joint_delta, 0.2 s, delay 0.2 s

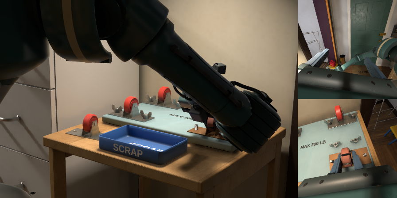R joints 27 44 -35 100 -164 72 57, 560 -343 49, 63 -24 -74, -37 -93 -1, 28. L joints 64 9 -30 97 -71 70 -45, 400 -85 470, -26 -96 -7, -93 27 -26, 110. Torso joints 451. Base. Camera -588 -463 398, 94 24 -24, 25 -97 1

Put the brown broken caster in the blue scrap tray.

R528505510584521600507472 L500500500501500500500500 B500500500
